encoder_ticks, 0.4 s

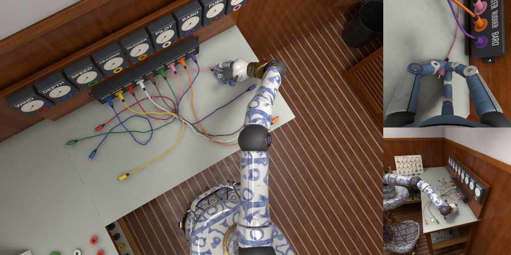R joints 26 80 -36 49 -83 -81 119, 683 -263 872, 60 56 -57, 80 -42 42, 4, tips 0 -14 145, 3 1 144, -10 8 145. Torso joints 561. Base. Camera 342 50 2018, 16 -9 -98, -50 -87 0
2348,2961,1634,2607,1103,1122,3403,4,0,-14,145,3,1,144,-10,8,145,561,0,0,2048

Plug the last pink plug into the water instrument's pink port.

2393,2968,1623,2600,1083,1077,3377,0,0,-11,144,2,0,144,-11,2,144,561,0,0,2048
